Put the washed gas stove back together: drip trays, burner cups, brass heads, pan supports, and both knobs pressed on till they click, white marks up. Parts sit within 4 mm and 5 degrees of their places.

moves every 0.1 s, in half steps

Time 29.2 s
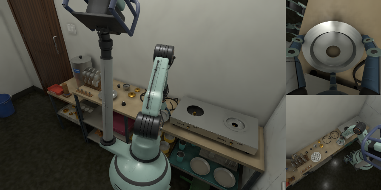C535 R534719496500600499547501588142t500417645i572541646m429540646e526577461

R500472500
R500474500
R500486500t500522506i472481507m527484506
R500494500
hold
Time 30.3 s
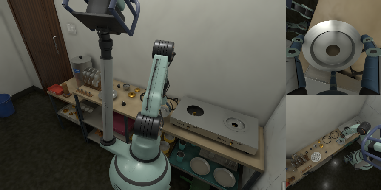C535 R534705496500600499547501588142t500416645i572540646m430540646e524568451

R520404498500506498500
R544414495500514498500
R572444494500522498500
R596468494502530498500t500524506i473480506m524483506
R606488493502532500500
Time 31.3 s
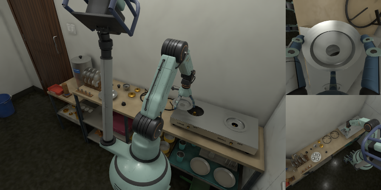C535 R578686492502600502581497559142t500416645i572540646m430539646e537565440

R606504491502526498500
R600510492502524498500
R574528494504516498500
R548544497504510498500
R522544500t501525506i475480506m522483505
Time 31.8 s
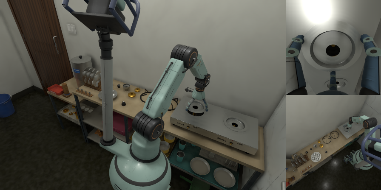C535 R600692490503600504590495543142t500416645i572539646m430539646e549573443

R506532501500502498500
R498516500
hold
Rt501525506m521483505
hold
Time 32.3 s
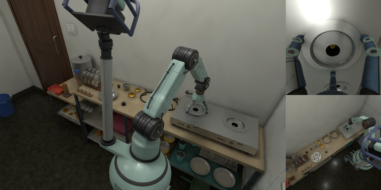C535 R601696490504600504590495542142t500416645i572539646m430539646e551575444

hold
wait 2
R500506500t501526506i476479506m520484505
R500510500
R500510500
R500508500
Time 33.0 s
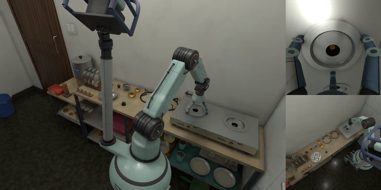C535 R601698490504600504590495542142t500416645i573539646m430539646e551576445

hold
hold
R500502500502500500500t501520506i482485506m514488505
Rt500507503i494495503m505496502
Rt500499500i501501500m499501500
Rt500497500i503501499m498501500
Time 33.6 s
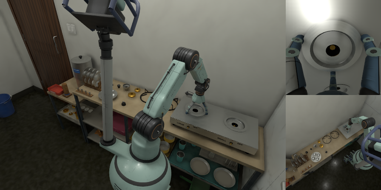C535 R601698490503600505591495542142t500415644i574540645m429540646e552576445

Rt500496498i504502497m496502498
Rt500493496i505504496m493504496
Ri503504497m495504496
hold
Rt500501500i500501500
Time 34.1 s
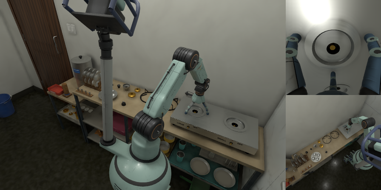C535 R601698490504600505590495542142t500407640i578545642m423544642e551576445

Rt500502501
Rt500503501m500501500
hold
Rt500501501
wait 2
R500488500
R500476500
R500462500
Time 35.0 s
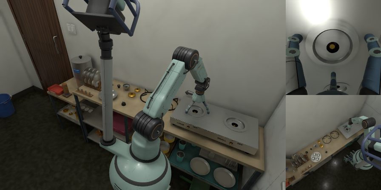C535 R601696491504600505590494542142t500410642i578545642m422545642e551575444

R500452500t500506504i494497504m505497504
R500442500t500512504i489494504m510494504
R500440500t500512504i488494504m511494504
R500442500t500508501i491495502m510494502
R500448500i488494501m512493501
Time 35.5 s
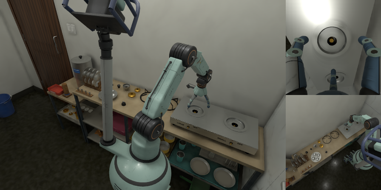C535 R601681491504600505590494542138t500423647i566538647m433539646e546569439

R500456500t500502500i489494500m511494500
R500466500t500505500i490494500m510494500
R500476500t500510500i491494500m510494500
R500484500t500510500i490494500m510494500
R500492500t500509500i490494500m510494500
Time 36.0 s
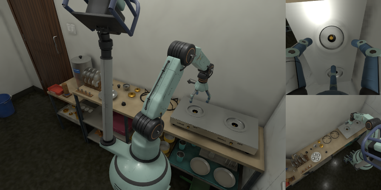C535 R601672491504600505590494542106t500433647i551529647m450529647e543566437

Rt500508500i491495500m509495500
Rt500509500i496498500m504497500
Rt500509500i496498500m503498500
Rt500510500m502499500
Rt500499500i497498500m503498500 B500501500
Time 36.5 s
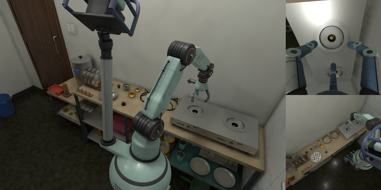C535 R601672491504600505590494542084t500447647i542524647m458524647e543566436

Rt500506499i487493498m513493498 B500503500
Rt500501500i498499500m502499500 B500505500
Rt500513499i489494498m511494498 B500507500
Rt500502500i506504501m494504501 B500509500
B500511500
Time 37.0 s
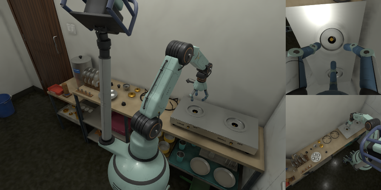C535 R599672492504600505590494542065t500455646i533520646m466519646e540566438

Ri508504501 B499513500
B499515500
B500517500
Rm499500500 B500519500
B500521500
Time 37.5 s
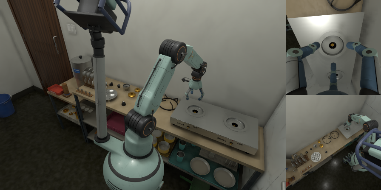C535 R591672496504600505590494542079t500452647i541523647m459524647e533566442

B499522501
B499524501
B499526500
B500528500
B500528500
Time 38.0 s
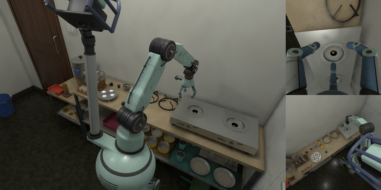C535 R579672503504600505590494542079t500452647i541523647m459524647e521566449

B500530500
B499531500
B499532500
B499534500
B499536501
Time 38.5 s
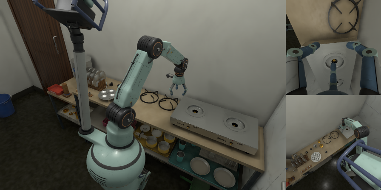C535 R564672511504600505590494542079t500452647i541523647m459524647e506566457

B499536501
B500536500
B500538500
B499539500
B499539500
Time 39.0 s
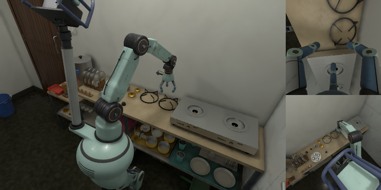C535 R546672522504600505590494543079t500452647i541523647m459524647e488566467

B499540500
B499540501
B499541501
B499540500
B499541500
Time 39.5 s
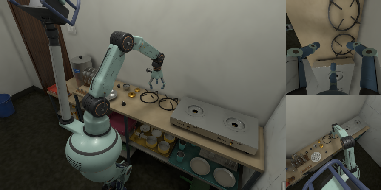C535 R527672532504600505590494543079t500452647i541523647m459524647e469566478

B499540500
B500540501
B500540501
B499540500
B499539500
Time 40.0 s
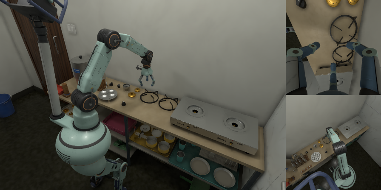C535 R507672543504600505590494543079t500452647i541523647m459524647e450566489

B499538500
B499538500
B499538500
B499537501
B499537501
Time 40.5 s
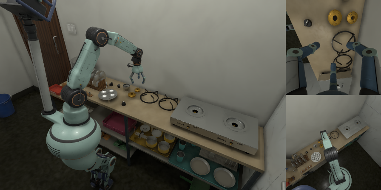C535 R489672553504600505590494543079t500452647i541523647m459524647e431566499

B500535500
B500533500
B499532500
B499532500
B499530500
